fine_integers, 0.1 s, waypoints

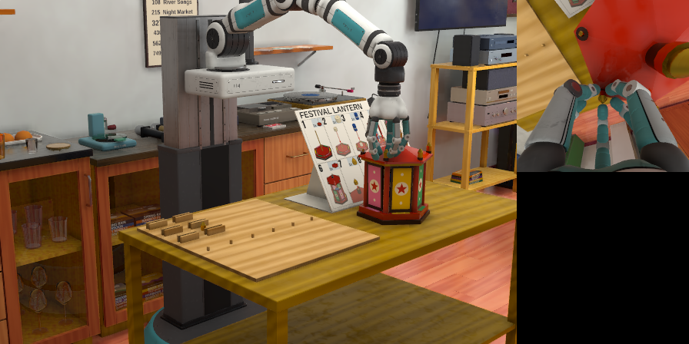R 761 -31 204, 0 0 -100, 98 20 0, 25, tips 0 -20 147, 20 -6 147, 12 17 147, -12 16 146, -36 -12 152. Base. Camera 1928 -1527 605, -73 65 -24, 67 75 0
76145,-3112,20374,19880,24301,35,2464,0,-2045,14686,1963,-641,14675,1184,1690,14688,-1181,1599,14616,-3627,-1180,15182,0,0,0

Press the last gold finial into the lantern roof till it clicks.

76145,-3112,21374,19989,24343,180,2399,0,-2035,14685,2050,-617,14586,1131,1692,14520,-1193,1636,14632,-4656,-1465,15197,2,-18,-2
